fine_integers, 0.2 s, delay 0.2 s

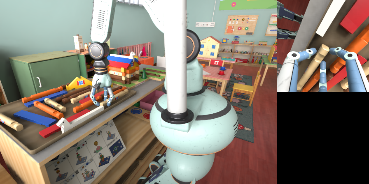R 307 96 844, 0 0 -100, 100 2 0, 41, tips 0 -29 147, 24 14 147, -25 15 147. Base. Camera -206 589 1197, 49 -78 -40, -84 -54 1
30718,9558,84438,-22022,-22369,61,4092,0,-2874,14692,2432,1416,14695,-2452,1452,14687,0,0,0

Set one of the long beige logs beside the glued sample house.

30727,9564,84451,-22023,-22368,54,1696,0,-776,14508,1808,986,14640,-1907,1053,14617,7,8,4
